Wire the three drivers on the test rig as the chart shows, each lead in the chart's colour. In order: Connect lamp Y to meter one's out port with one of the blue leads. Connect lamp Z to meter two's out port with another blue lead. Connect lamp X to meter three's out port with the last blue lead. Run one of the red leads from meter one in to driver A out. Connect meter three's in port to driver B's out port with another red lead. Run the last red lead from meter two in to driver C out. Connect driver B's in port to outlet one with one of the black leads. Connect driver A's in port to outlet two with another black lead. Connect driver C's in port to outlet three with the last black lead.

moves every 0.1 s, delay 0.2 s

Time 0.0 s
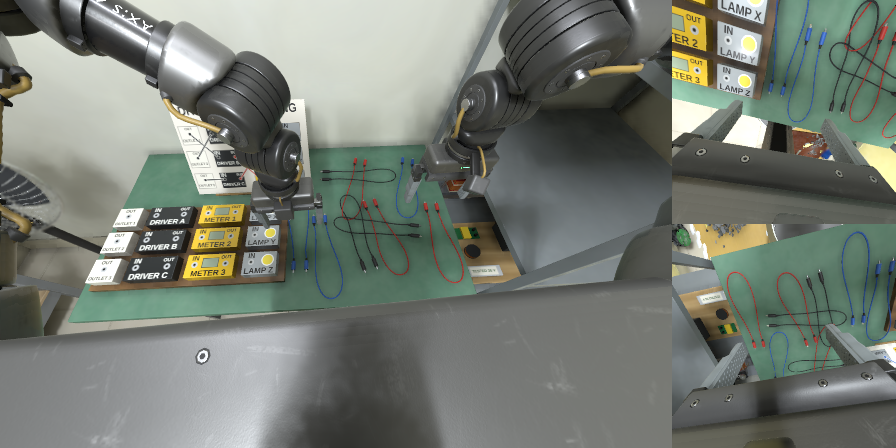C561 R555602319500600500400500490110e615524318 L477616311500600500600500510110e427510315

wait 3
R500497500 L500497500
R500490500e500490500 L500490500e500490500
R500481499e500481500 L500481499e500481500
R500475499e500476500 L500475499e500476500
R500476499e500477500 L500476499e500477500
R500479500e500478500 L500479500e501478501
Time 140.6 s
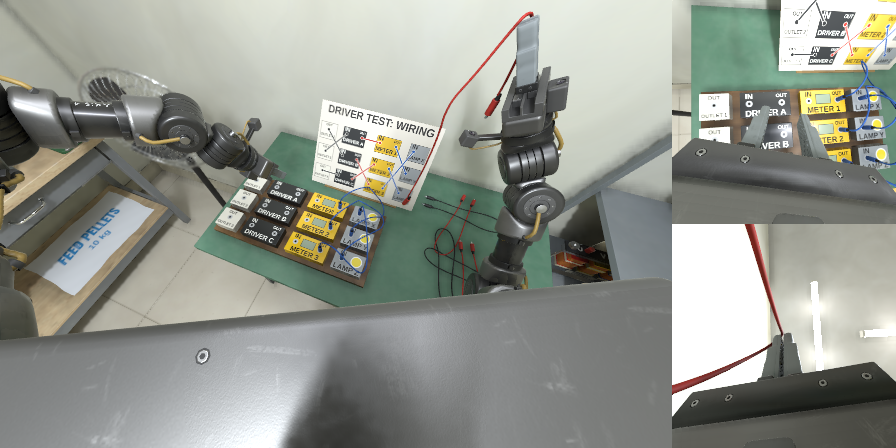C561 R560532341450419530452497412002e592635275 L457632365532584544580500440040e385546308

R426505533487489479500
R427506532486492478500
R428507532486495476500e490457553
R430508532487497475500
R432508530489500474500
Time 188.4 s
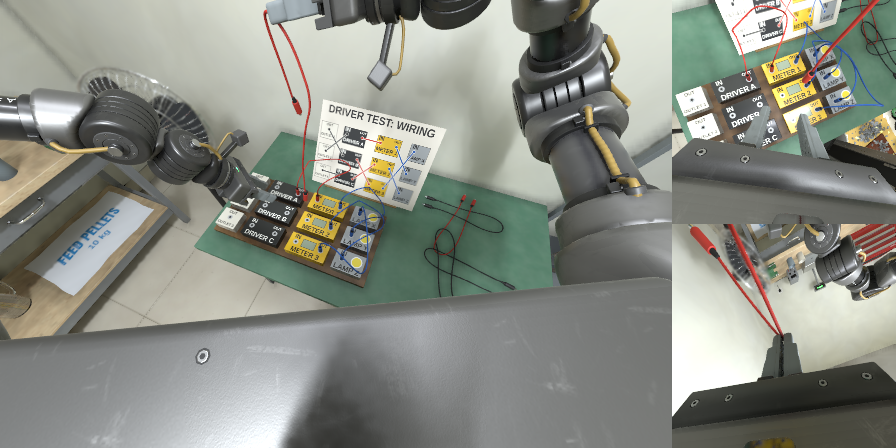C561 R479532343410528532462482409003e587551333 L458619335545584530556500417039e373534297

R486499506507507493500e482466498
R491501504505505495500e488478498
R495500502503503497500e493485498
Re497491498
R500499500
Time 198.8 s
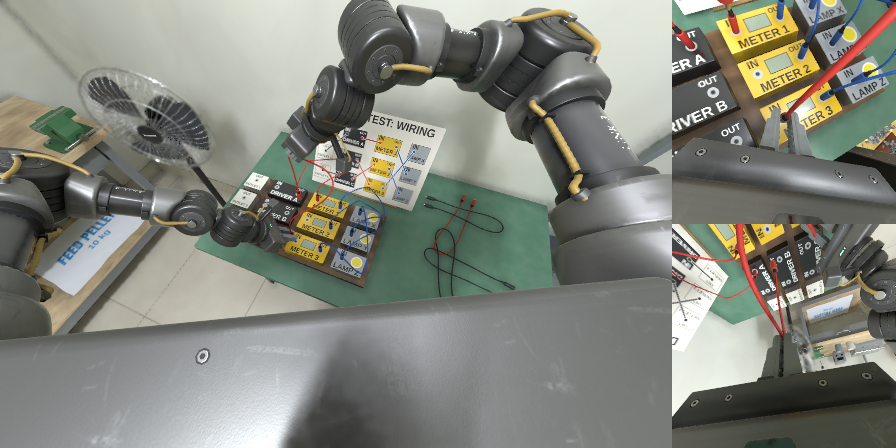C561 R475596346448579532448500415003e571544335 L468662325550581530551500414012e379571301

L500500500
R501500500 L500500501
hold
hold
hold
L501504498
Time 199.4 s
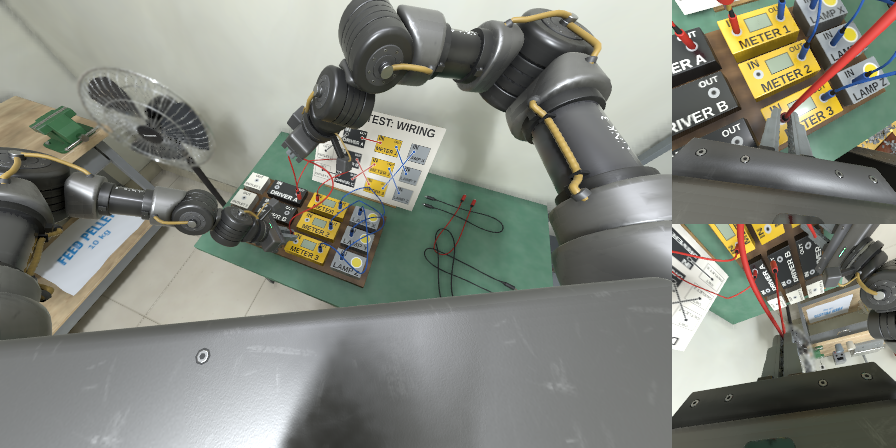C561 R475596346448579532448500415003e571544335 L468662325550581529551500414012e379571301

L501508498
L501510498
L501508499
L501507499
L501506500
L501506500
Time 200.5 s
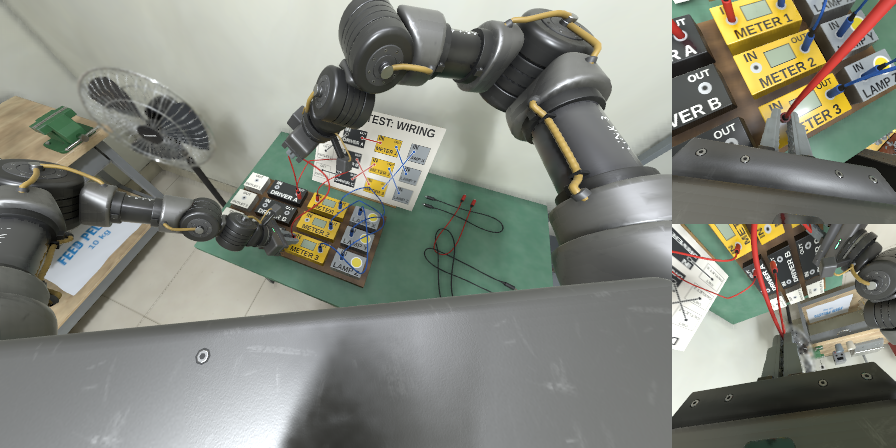C561 R476596346448579532448500415003e571544336 L468668325550581530551500414012e380576300

L501514499
L500512498
hold
hold
L500512498
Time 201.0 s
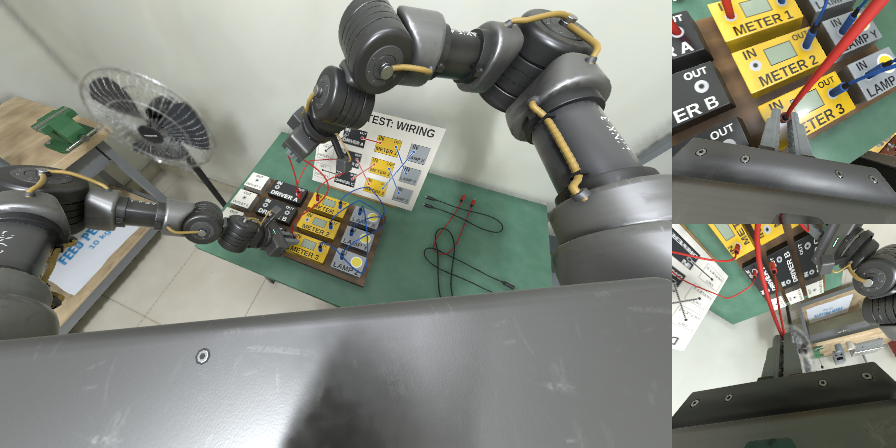C561 R475596347448579533448500415003e571544336 L469670326551580531551501414012e380578300

R500500502
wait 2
L500507498e506499505
L500502498
L500500498
L500499498
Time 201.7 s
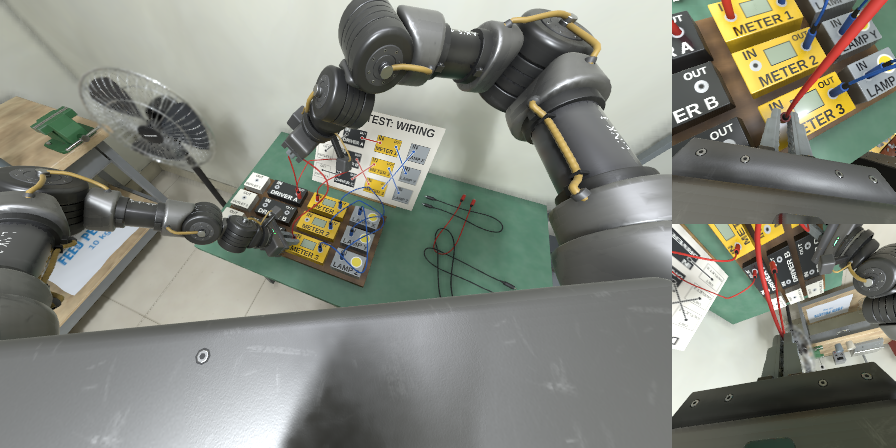C561 R475596347448579532448500415003e571544336 L468670326551580531551501414012e380578300

hold
hold
hold
hold
hold
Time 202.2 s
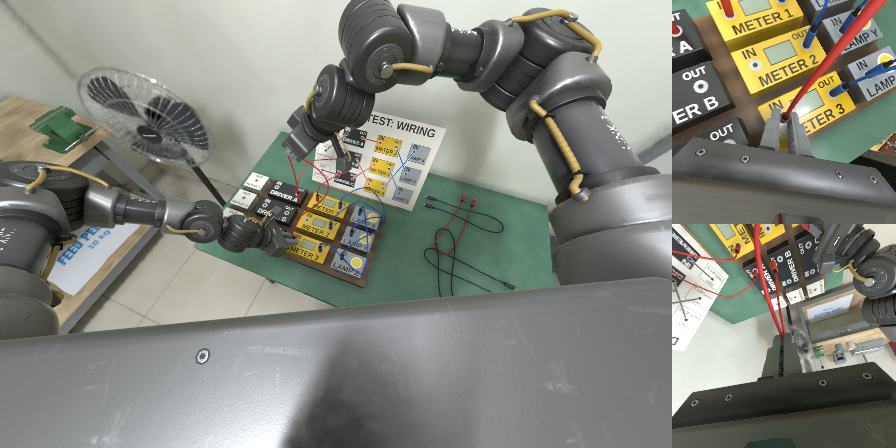C561 R475596346448579532448500415003e571544335 L469670325550581530551500414012e381577300

L500499498
L500499498500500500510
L500499498500500500508
hold
hold
L500500500500500500510
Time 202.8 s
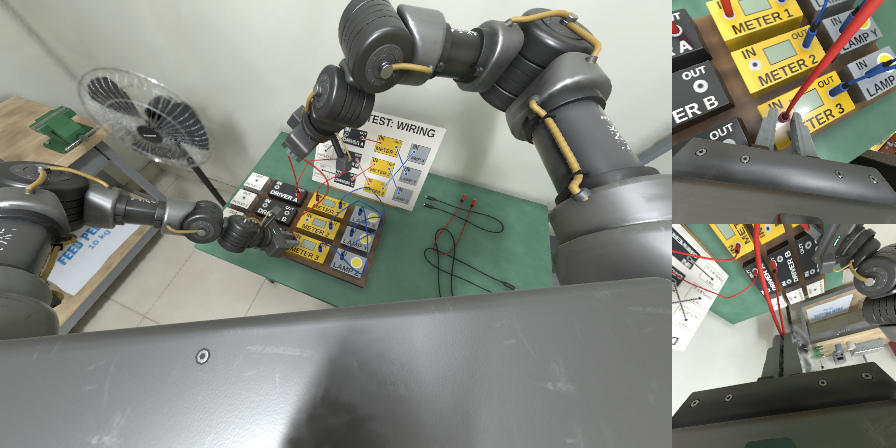C561 R475596346448579532448500415003e571544335 L469670325550581530551500414020e381577300

hold
hold
L501500499
L501500499
hold
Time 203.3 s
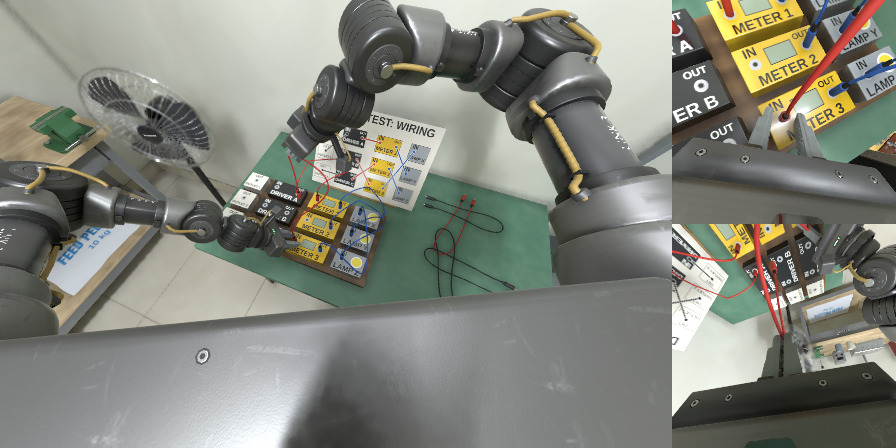C561 R475596346448579532448500415003e571544335 L468670325550581530551500414030e381577300

L500498499500500500508
L499494498
L496486497
L493476495
L491468495
L490463497e487470497
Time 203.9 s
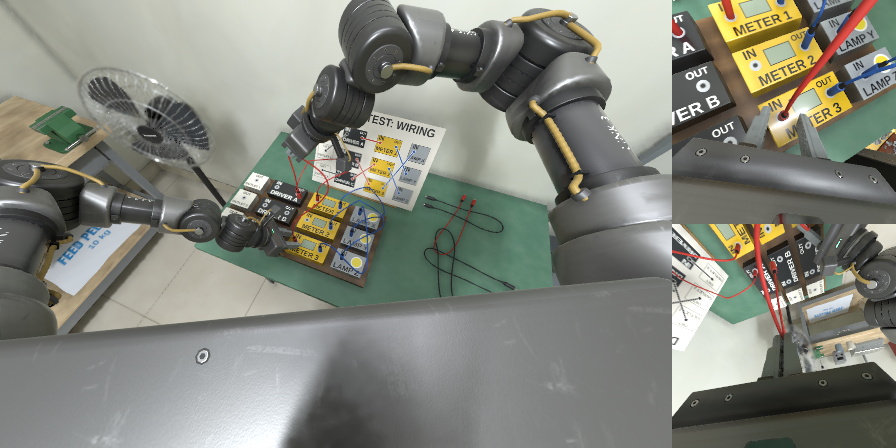C561 R475596346448579532448500415003e571544335 L468669325550581530551500414038e380575300

L493463506500500501503e493465503
L498465520499499501500
L503468533499498502500
L506471542498497503500
L507476539498497503500
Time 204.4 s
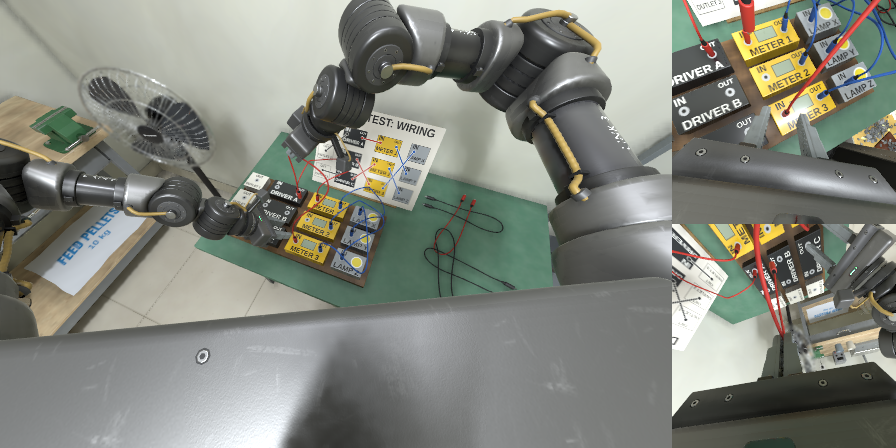C561 R475596347448579532448500415003e571544336 L464650327550581530551500414040e375561300

L506483528
L503490515499498501500e510487508
L501495505500499501500e505494505
Le502498502
hold
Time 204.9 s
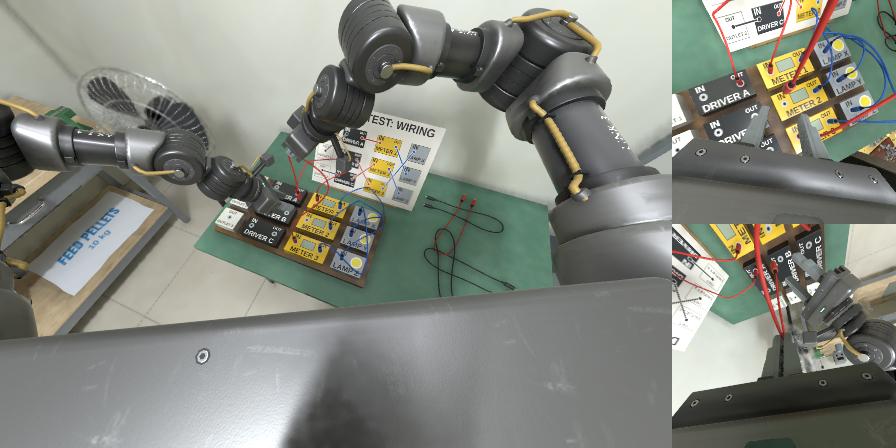C561 R475596346448579532448500415003e571544335 L466640342546584530554500416041e382550306

hold
hold
hold
hold
L501500500
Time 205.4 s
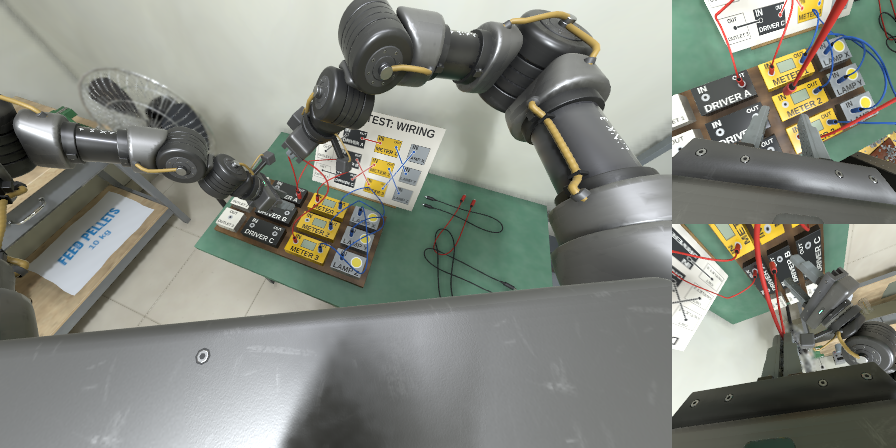C561 R475596347448579532448500415003e571544336 L466640343545584530555500417041e383550307

L503499501500500500497
L506499502
L508498503
L510499505500500500496
L512500506501500499492
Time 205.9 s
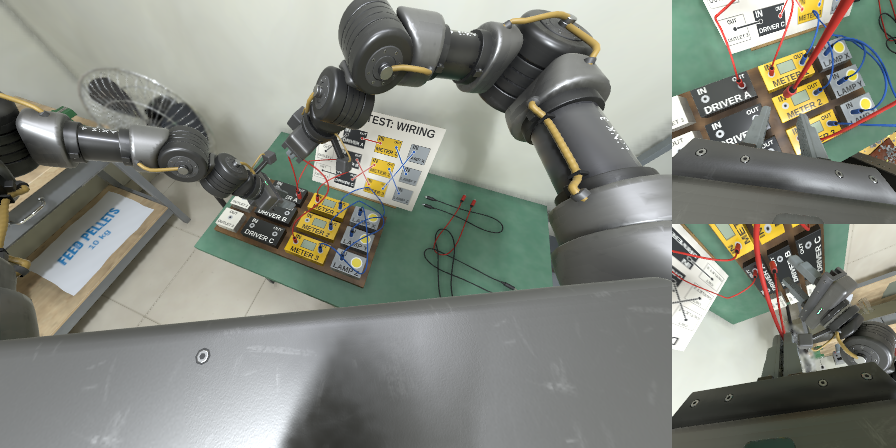C561 R475596346448579532448500415003e571544335 L467640344545584530555500416038e384550307

L513501507
L513501507500500500500
L510500506
L508500504e509497506
hold
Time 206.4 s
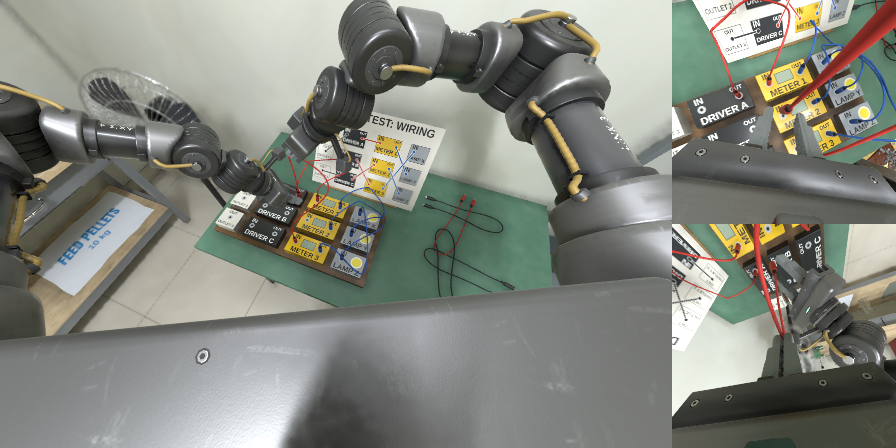C561 R475596346448579532448500415003e571544335 L473640347546584530555500416030e389551310

hold
L500499498
L500499499500500500470
hold
hold
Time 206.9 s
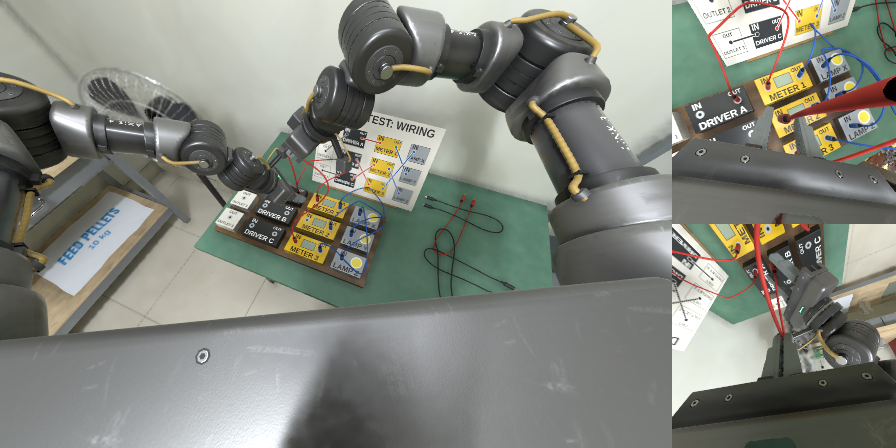C561 R475596346448579532448500415003e571544335 L474640348546584530555500416030e391550311

hold
hold
hold
hold
hold
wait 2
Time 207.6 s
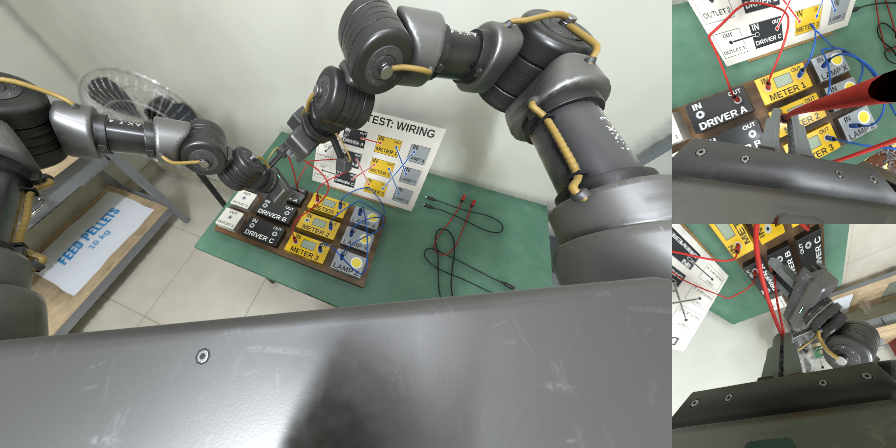C561 R475596346448579532448500415003e571544335 L474640348546584530555500416012e391550312

L501500498
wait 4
R501508499500499500500 L495504501
R500518498500497500500 L488511503501501499500
R499533499500494500500 L477521506501502498500
R498544499500492500500 L469528510502503497500
R498550499500492500500 L467531510502503497500
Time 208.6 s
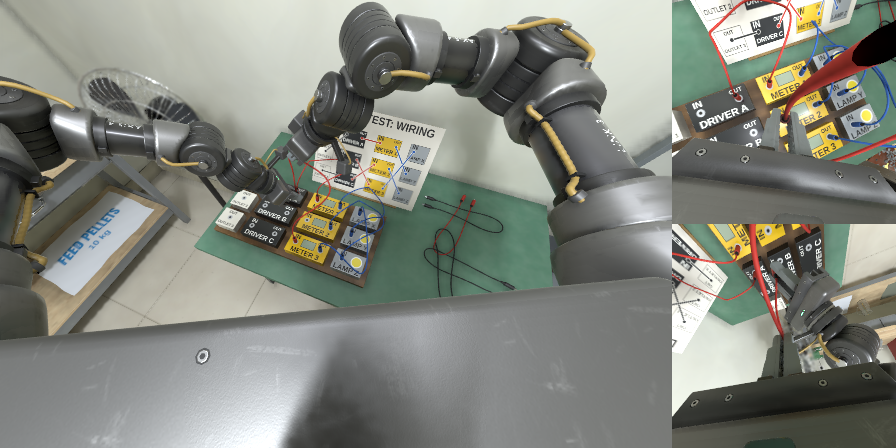C561 R475600346447579531449500414003e571547336 L472642349546584530554500416012e389552311

R500547498500493501500 L472530509502502498500e486521488
R506541496500494501500 L483527505502501499500e495517494
R513534495500495501500 L493523502e501516498
R513524494 L500517499e503512500
R509516495500498500500 L501511499
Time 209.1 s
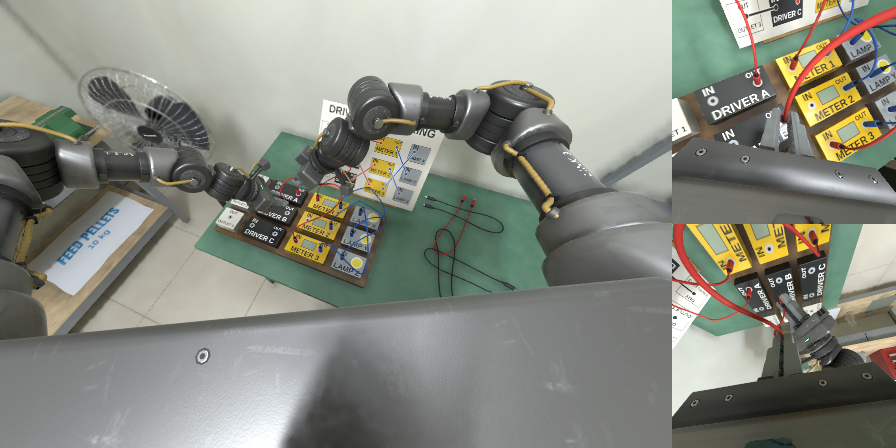C561 R475622346444579524460500408003e577566333 L459657353551581530551500414012e382562304

R504507497 L500505499
hold
hold
hold
hold
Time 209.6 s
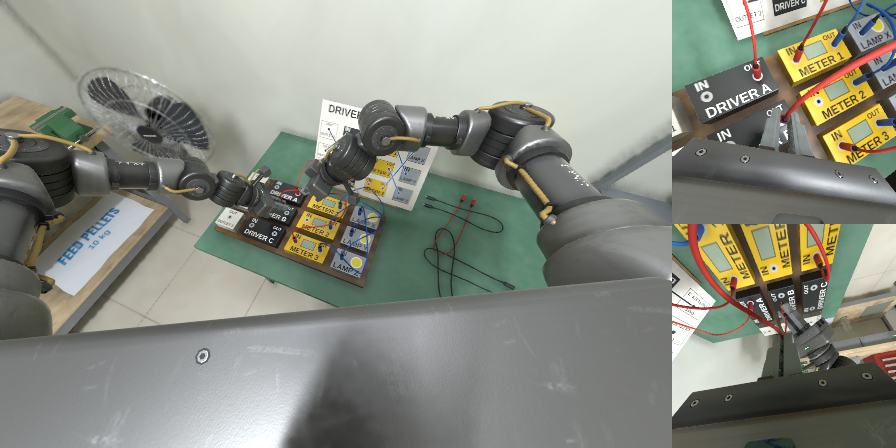C561 R479629345443579522464500407003e581572332 L458662353550581530551500414012e383566305

hold
hold
R500499498
hold
hold
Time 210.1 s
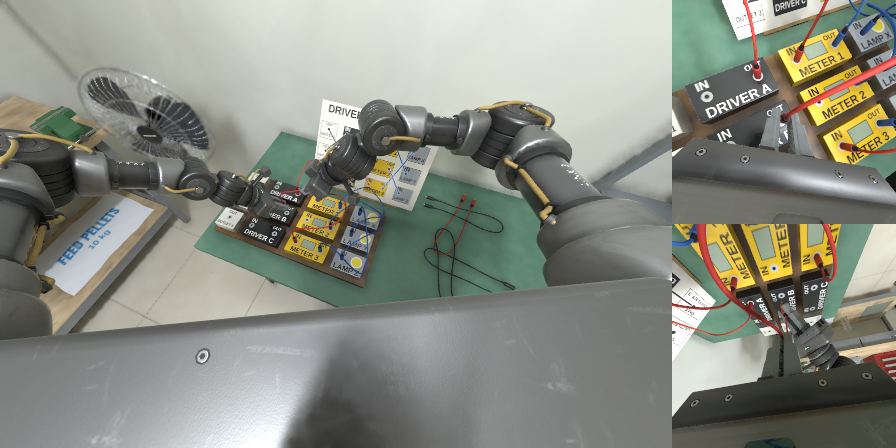C561 R479629345443579522464500407003e581572332 L458662353550581530551500414012e383566305

hold
R501500499
hold
hold
hold
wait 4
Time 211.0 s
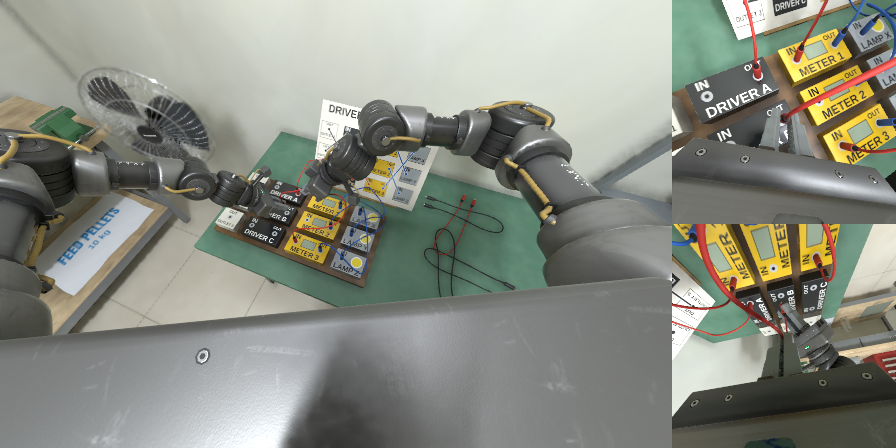C561 R479629344443579522464500407003e581572332 L458662353550581530551500414012e383566305

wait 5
R500500499501500500518
hold
R500500499500500500500
R501499499
R501499499500500500508
R502500498 L501502499
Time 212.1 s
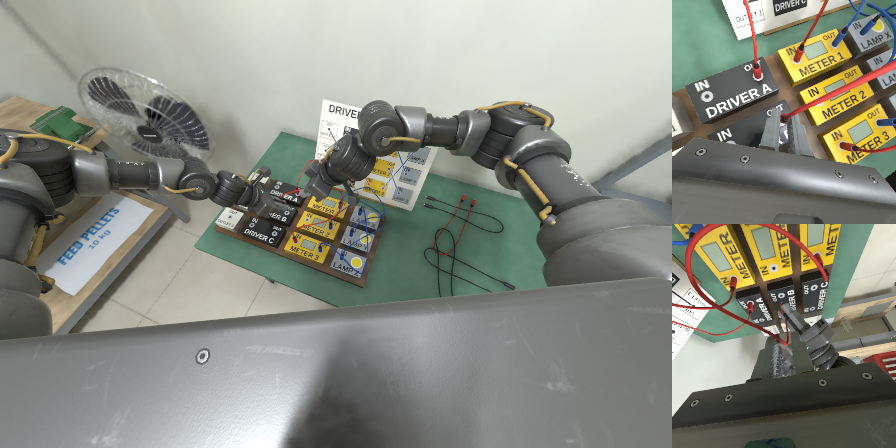C561 R479629345443579522463500407021e581572332 L458662354550581530551500414012e383566305

R504502497 L502507498
R508500496e508496500 L502509498
R513497494e513495499 L501509499
R520487492500499500500 L501507500
R526479490501498499500 L501506499
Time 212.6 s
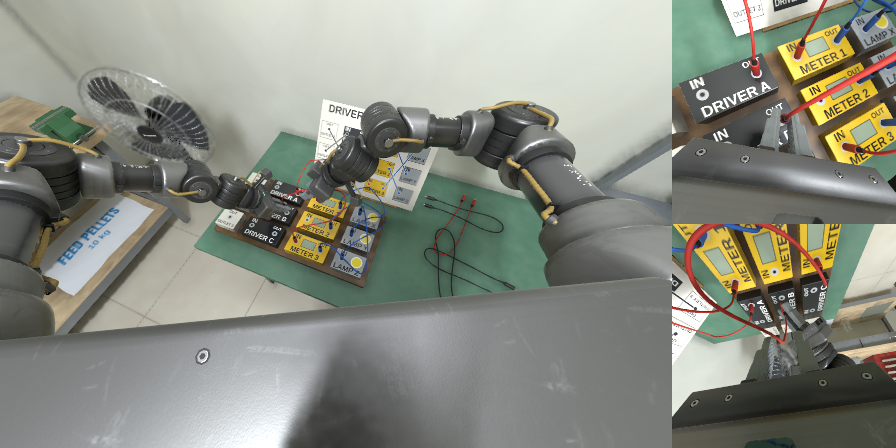C561 R480630344443579522464500407029e582572332 L459664353550581530551500414012e383568305

R535476492503493497500 L501506498
R544481493506487493500 L501506498
R553489496508481489500 L501507499
R560497498509477487500 L501510499
R564503500508476486500e541480484 L501514499
